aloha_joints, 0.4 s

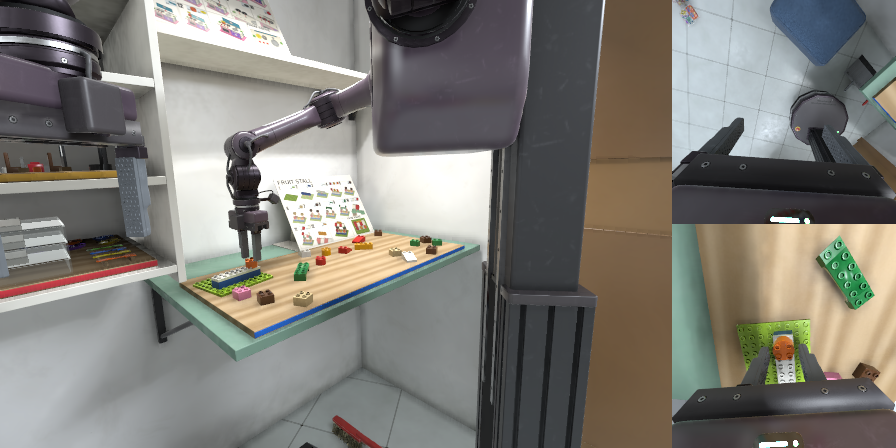R joints 84 44 -107 90 -68 -5 73, 490 -232 81, 0 0 -100, -89 45 0, 40. L joints -8 114 5 130 -71 16 135, 348 351 259, 0 0 -100, 0 -100 0, 110. Torso joints 802. Base. Camera 100 560 308, 19 -97 -17, -98 -19 -4
[-0.145, 1.994, 0.094, 2.267, -1.245, 0.277, 2.364, 1.00, 1.460, 0.766, -1.867, 1.573, -1.195, -0.086, 1.274, 0.37, 0.802, 0.000, 0.000, 0.000]

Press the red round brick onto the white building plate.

[-0.147, 1.994, 0.093, 2.267, -1.243, 0.275, 2.364, 1.00, 1.534, 0.973, -1.920, 1.789, -1.202, -0.107, 1.061, 0.41, 0.803, 0.000, 0.000, 0.000]
